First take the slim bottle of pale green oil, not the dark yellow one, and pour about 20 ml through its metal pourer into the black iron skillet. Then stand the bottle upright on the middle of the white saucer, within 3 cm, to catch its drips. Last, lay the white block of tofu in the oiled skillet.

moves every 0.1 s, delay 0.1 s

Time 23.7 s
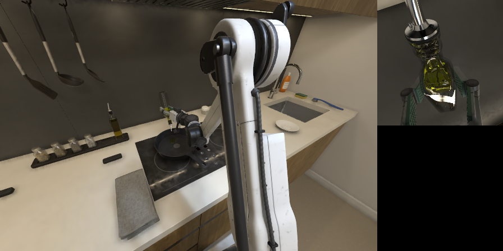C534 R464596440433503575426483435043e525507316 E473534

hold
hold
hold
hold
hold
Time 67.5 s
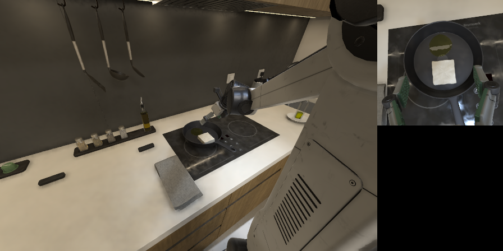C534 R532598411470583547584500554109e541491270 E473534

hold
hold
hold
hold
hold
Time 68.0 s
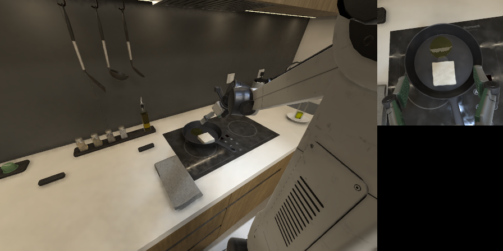C534 R532597411469582548584500555109e541491269 E473534

hold
hold
hold
hold
hold
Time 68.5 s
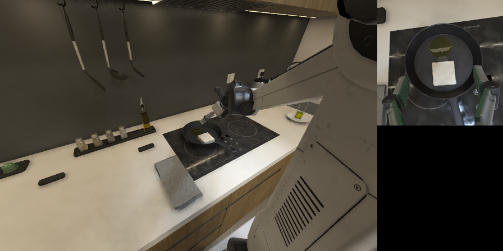C534 R532597411469582548584500555109e541491269 E473534

done
